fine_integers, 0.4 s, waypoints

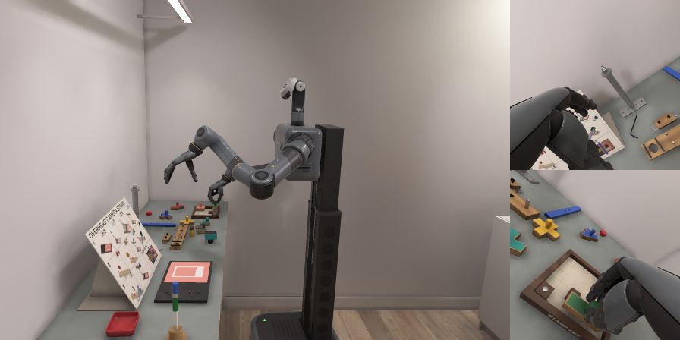R 424 -378 77, 1 0 -100, 100 -5 1, 8, tips 17 34 123, 24 58 125, 6 58 124, -14 43 57. L 587 152 335, 0 0 -100, -100 0 0, 96, tips 17 13 122, 29 -106 123, 6 -107 125, -18 -107 121. Base. Camera 488 1769 716, -13 -97 -20, -99 13 3
42379,-37796,7695,22754,21539,177,768,1672,3401,12330,2449,5807,12477,560,5829,12448,-1353,4258,5657,58713,15176,33505,22214,-22208,-3,9600,1685,1264,12196,2906,-10599,12349,560,-10691,12459,-1799,-10702,12099,0,0,0

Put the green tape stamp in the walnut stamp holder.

42379,-37796,5895,22739,21527,197,0,1732,4105,12139,2451,5427,12365,560,5541,12364,-1352,4262,5649,58793,15176,33543,22213,-22206,0,9600,1685,1264,12196,2906,-10599,12348,560,-10691,12459,-1799,-10702,12099,-1,0,-3
